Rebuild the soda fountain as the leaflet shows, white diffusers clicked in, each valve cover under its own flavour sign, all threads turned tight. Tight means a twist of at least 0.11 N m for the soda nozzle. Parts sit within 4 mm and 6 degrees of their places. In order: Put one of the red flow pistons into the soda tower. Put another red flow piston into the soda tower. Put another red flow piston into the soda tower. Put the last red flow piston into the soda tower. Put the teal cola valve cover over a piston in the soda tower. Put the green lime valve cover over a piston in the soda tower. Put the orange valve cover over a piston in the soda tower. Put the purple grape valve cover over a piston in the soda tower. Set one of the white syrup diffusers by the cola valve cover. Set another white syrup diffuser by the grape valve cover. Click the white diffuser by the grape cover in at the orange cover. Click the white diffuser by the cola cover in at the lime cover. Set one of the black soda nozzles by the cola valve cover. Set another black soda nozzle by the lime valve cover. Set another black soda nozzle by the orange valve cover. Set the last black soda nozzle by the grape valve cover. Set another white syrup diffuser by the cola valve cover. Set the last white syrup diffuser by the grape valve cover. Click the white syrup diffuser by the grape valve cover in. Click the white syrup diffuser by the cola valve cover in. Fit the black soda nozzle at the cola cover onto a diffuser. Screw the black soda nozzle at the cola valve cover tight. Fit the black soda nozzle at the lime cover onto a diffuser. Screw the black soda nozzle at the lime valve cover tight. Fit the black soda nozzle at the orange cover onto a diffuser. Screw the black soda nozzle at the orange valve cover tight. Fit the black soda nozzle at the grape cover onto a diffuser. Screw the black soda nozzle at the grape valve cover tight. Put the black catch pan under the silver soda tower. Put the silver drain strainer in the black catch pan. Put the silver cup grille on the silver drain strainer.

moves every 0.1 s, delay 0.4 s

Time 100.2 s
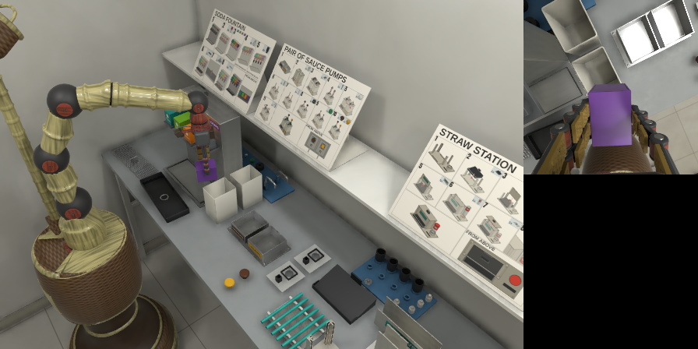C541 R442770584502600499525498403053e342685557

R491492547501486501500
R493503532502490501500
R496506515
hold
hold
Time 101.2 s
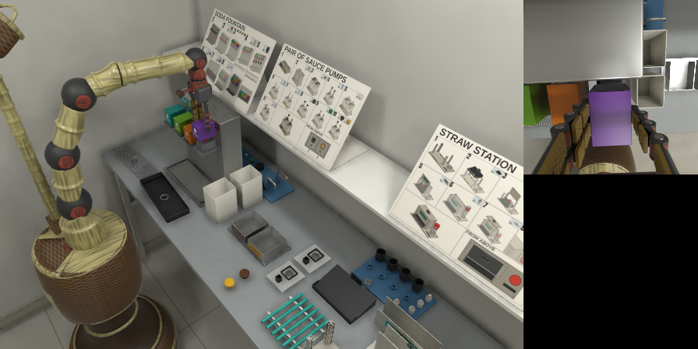C541 R438752622500600500560500420053e348686568

hold
hold
hold
R500504498500500499500
R500509497500500497500
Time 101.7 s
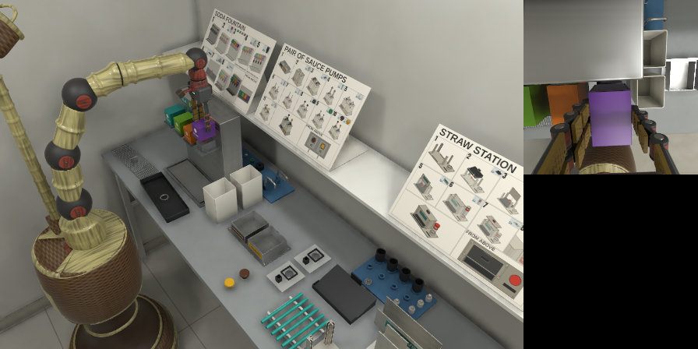C541 R438752622500600500560500420053e349686568

R500515497
R499517498
R499519499
R500520499
R500519499
R500516498
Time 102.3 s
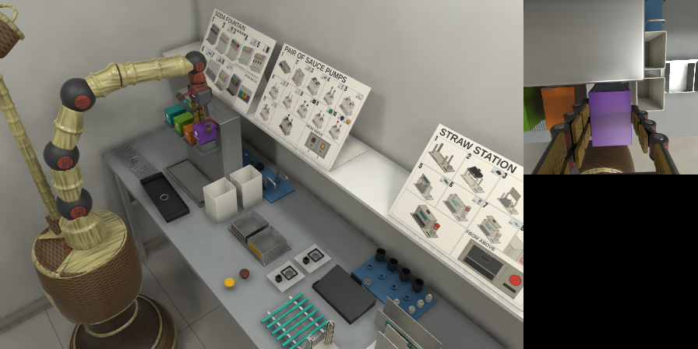C541 R439756622503600500560499420053e347686567

R499509498
hold
hold
hold
R499500499500500500512
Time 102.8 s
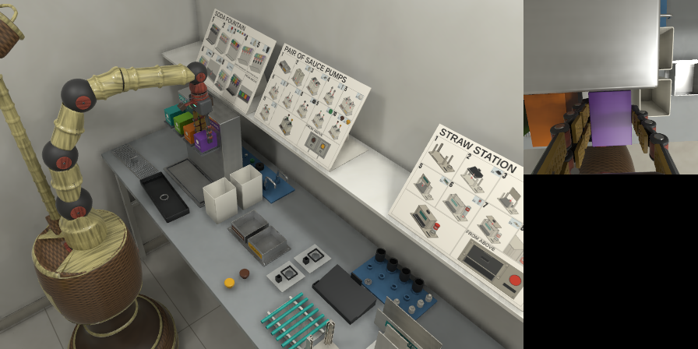C541 R439766622502600500560499420053e348687568

hold
hold
hold
hold
hold
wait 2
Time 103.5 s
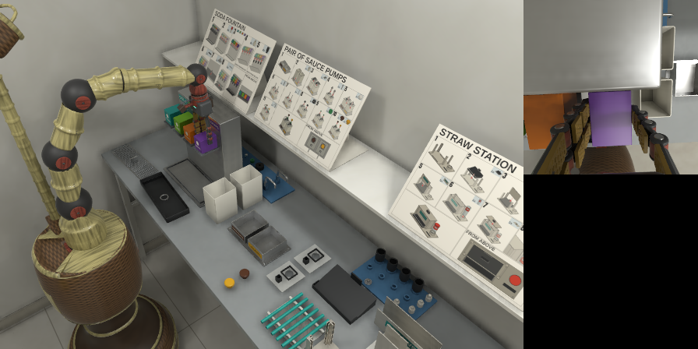C541 R439767622503600500560499420054e348687568

R500495499
R500484498
R502471496500500500494
R510468485501500499500
R519475473502500499485
R529489461503499499500
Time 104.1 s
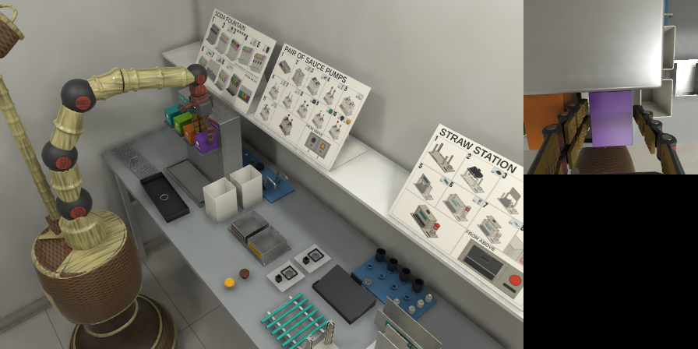C541 R439767622503600500560499420065e348687568

R535501454504499498482
R536517453503500497500
R532530455503500496492
R530540458502499496500
R528542460502499495500
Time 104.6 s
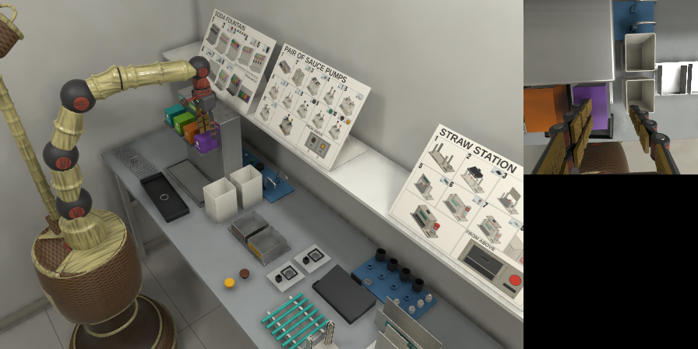C541 R445756612504600503561500420051e349686565

R527542463502500495500
R524540466502500496500
R518532473501500497500
R512521482500500497500
R505509492
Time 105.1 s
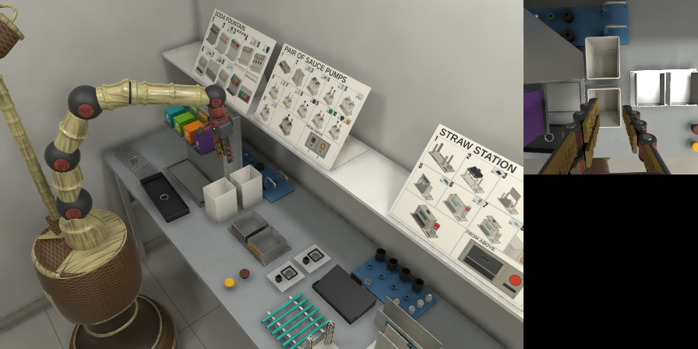C541 R463771590509599508562501421034e356689559

hold
hold
hold
R499499500
hold
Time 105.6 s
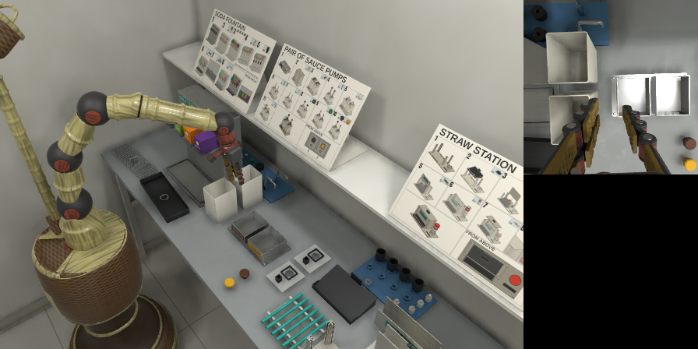C541 R472786578513599511562500421034e362692556

R498498501
hold
hold
hold
hold
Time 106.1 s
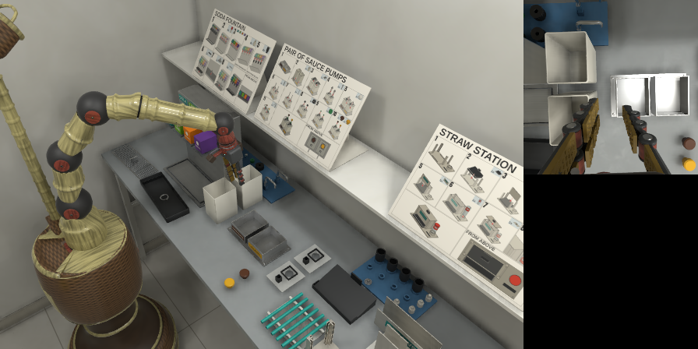C541 R472786578514599510562500421034e362692557

B500496500
B500489500
B499479500
B499471500
B499462500
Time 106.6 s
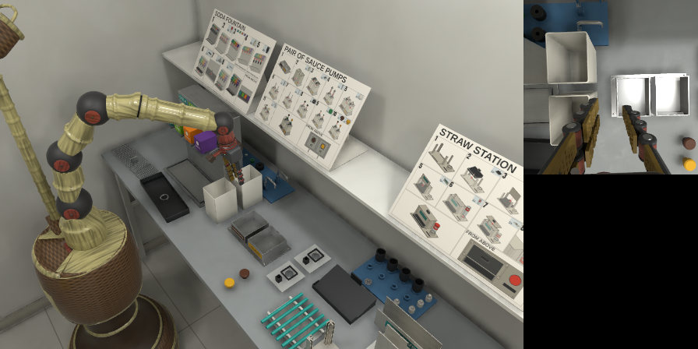C541 R472786578514599510562500421034e362692557

R500499497 B499455500
B499449500
B499443500
B499438500
B499435500
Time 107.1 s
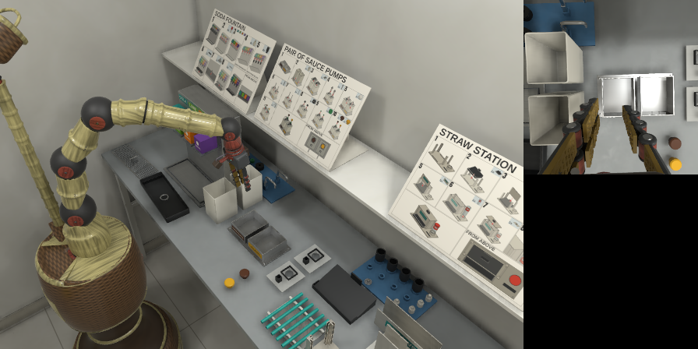C541 R480785568514599510562499421034e369692547

B499432500
B498431500
B498430500
B498431500
B499433500
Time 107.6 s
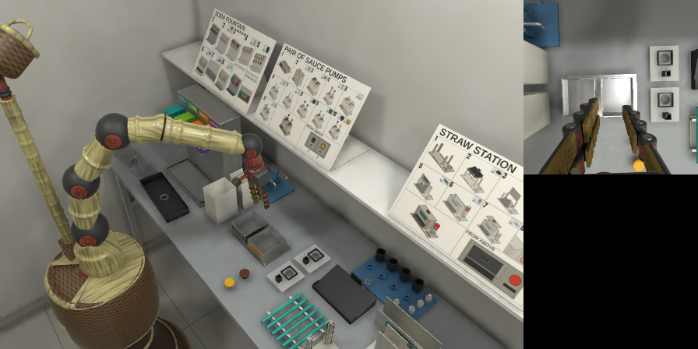C541 R498786543514599510562500421034e386692524

B499437500
B499442500
B499447500
B499453500
B499460500
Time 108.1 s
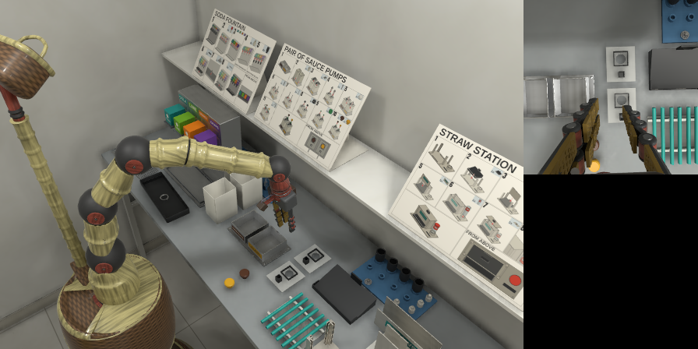C541 R520786514514599510562500421034e408692496

B499468500
B499476500
B500484500
hold
hold
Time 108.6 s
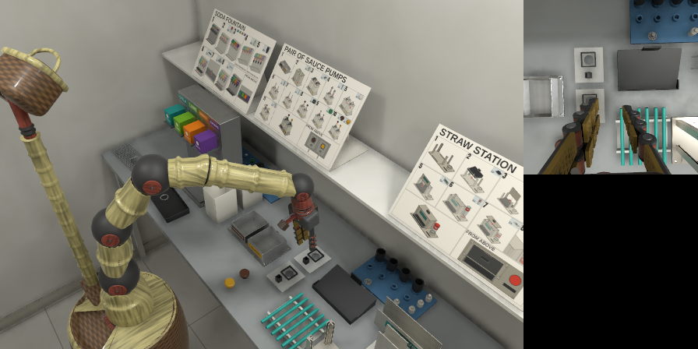C541 R534786495513599510562500421034e423692475

hold
hold
hold
hold
hold
